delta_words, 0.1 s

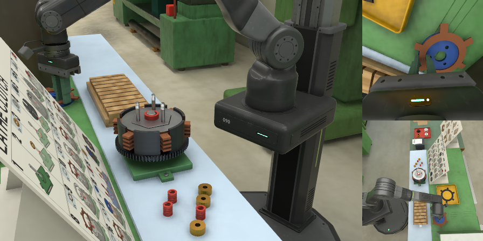R -316 409 994, 0 100 0, -83 0 56, 17. Base. Camera 429, 0 43 90, 100 0 0

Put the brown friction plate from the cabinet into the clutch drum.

R up 6 tipaway 0 close 17 B500500500
